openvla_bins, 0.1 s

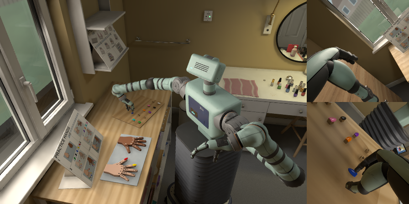R -187 68 1847, 2 82 58, 89 25 -38, 16, tips 13 19 104, 13 59 105, 5 36 62. L 194 212 870, -39 76 51, 92 30 26, 81, tips 13 10 103, 18 -89 104, 3 -90 105. Base. Camera 1930, -3 -82 -58

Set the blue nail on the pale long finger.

130 127 125 128 128 128 51 128 128 128 128 128 128 128 128 128 128 128 128 128 128 128 255 128 128 128 128 128 128 128 128 128 128 128 128
